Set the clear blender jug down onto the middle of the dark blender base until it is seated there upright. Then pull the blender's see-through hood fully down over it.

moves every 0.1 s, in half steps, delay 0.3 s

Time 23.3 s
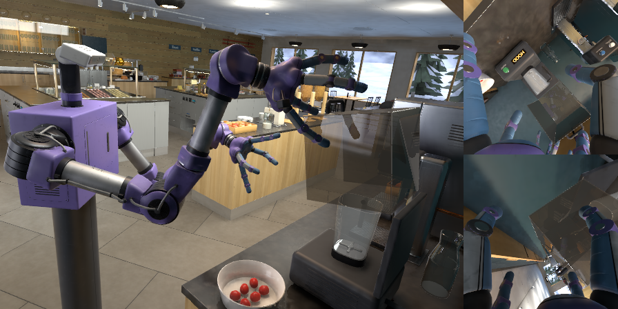C517 R563523442597521507485539591195t500390679i610500679m500611679r390500679 L541603545577534446557500582136t500578679i646500657m500422679r357500660

R467604527499498480500
R472608522502498478500
R477610516502498478500m500499500
R484612509501500484500
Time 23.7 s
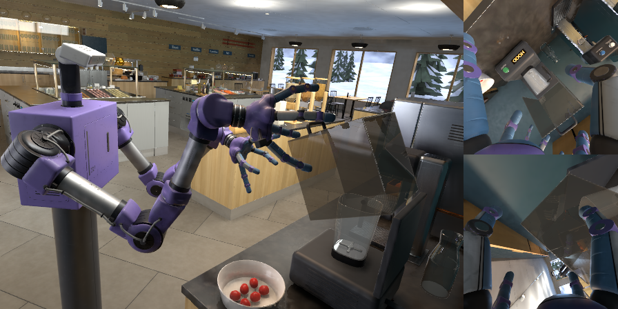C517 R554540449599508508489540591195t500390679i610500679m502612678r390500679 L541603545577534446557500582136t500578679i646500657m500422679r357500660

R493610507499500492500
R500610502m500499501
R505612497m500499501
R510610492
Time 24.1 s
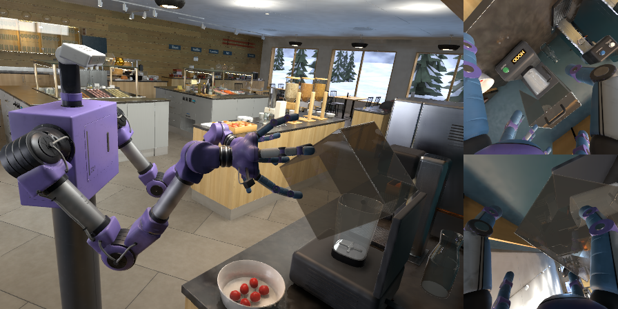C517 R548565453599492509495540591195t500390679i610500679m501611678r390500679 L541603545577534446557500582136t500578679i646500657m500422679r357500660

R515608486
R520606481m500499500
R524604476
R529598473
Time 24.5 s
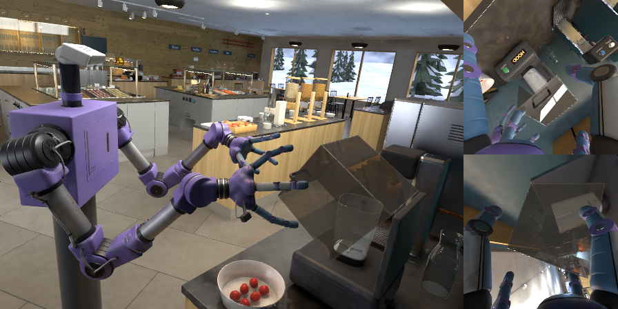C517 R549588453599491509495541591195t500390679i610500679m500610679r390500679 L541603545577534446557500582136t500578679i646500657m500422679r357500660

R532592469500500500500
R529578471
R527564472
R522548477
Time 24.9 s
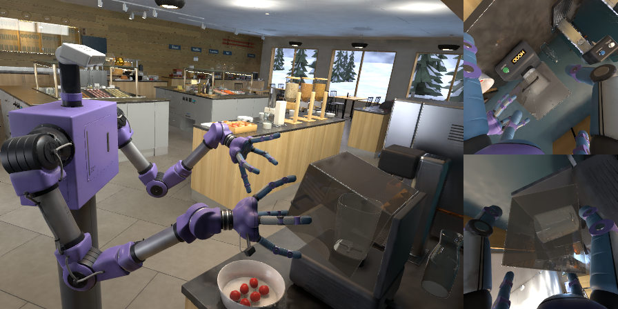C517 R554610448599491509495541591195t500390679i610500679m500609679r390500679 L541603545577534446557500582136t500578679i646500657m500422679r357500660

R517534483
R512522488
R510514492
R505508495
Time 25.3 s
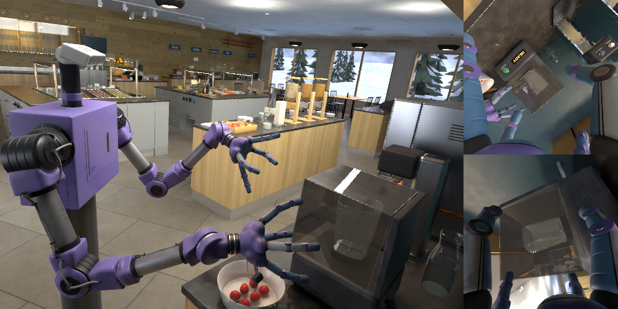C517 R559624442599491510495540591195t500390679i610500679m500610679r390500679 L541603545577534446557500582136t500578679i646500657m500422679r357500660

Rm502499501
Rm503498501
Rm503497501
hold
